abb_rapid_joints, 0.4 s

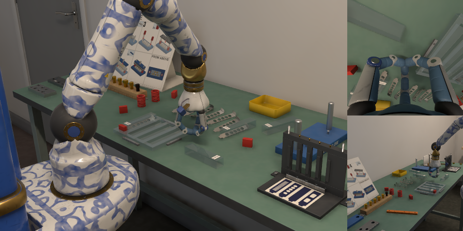R joints 31 25 35 117 -17 42 -68, 460 0 36, 1 5 -100, 13 99 5, 0, tips 0 -8 132, 6 4 134, -7 3 134. Torso joints 497. Base. Camera -448 -943 663, 61 69 -40, 74 -67 -4
MoveAbsJ [31.1,25.3,35.0,117.4,-17.3,42.2,-68.2], vmax, fine, tool0;
g_MoveTo 0.0;
Set_thumb [0.0,-7.6,132.4];
Set_index [6.2,3.5,134.1];
Set_middle [-6.8,3.1,134.2];
Set_torso [497.3];
Set_base [0.0,0.0,0.0];

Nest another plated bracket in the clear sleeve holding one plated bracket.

MoveAbsJ [27.2,27.9,33.5,112.6,-19.8,40.1,-65.2], vmax, fine, tool0;
g_MoveTo 2.5;
Set_thumb [0.0,-12.6,132.4];
Set_index [10.2,5.5,132.1];
Set_middle [-9.8,6.1,132.2];
